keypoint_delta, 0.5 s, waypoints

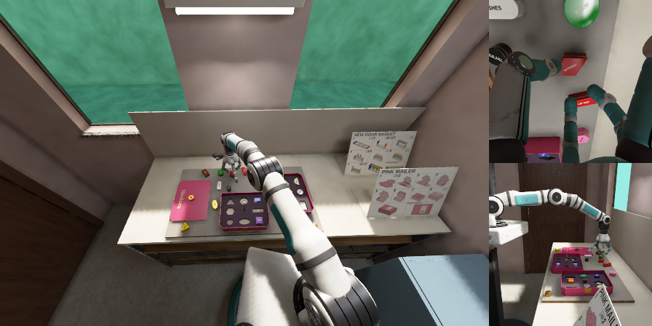R -83 827 670, 0 100 0, 80 0 60, 45, tips 0 -30 147, 113 -37 129, 18 25 147, -18 25 147, -113 -36 129. Base. Camera 921, 0 76 65, 100 0 0

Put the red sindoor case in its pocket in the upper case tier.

R502553500496499498504499502t500501500i501500499m499499500r501499500l500500500 B500500500
